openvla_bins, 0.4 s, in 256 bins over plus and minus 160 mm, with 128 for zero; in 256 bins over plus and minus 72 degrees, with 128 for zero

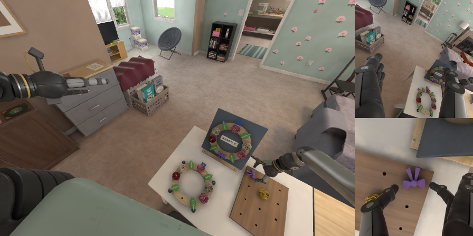R 489 340 778, -24 58 77, 27 -73 63, 67, tips 0 -43 145, 23 101 131, 0 42 146, -23 98 133. L -305 -123 447, 50 -27 83, 86 4 -50, 126, tips 0 76 145, 23 -74 147, 0 -74 147, -23 -74 147. Base. Camera 861, 0 -68 -73

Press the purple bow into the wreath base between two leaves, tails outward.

128 137 138 128 128 128 137 128 128 128 128 128 128 128 128 128 128 128 128 128 128 128 128 128 128 255 128 128 128 128 128 128 128 128 128 128 128 128 128 128 128
